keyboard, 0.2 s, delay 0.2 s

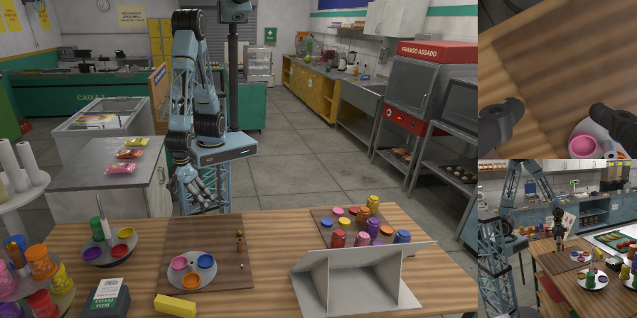R -239 707 1023, -1 100 0, 93 1 -37, 66, tips 0 -46 176, 30 122 159, 0 44 178, -30 124 157. Base. Camera 899, 0 45 89, 100 0 0

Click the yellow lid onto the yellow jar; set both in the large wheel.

> d40 f6 e7
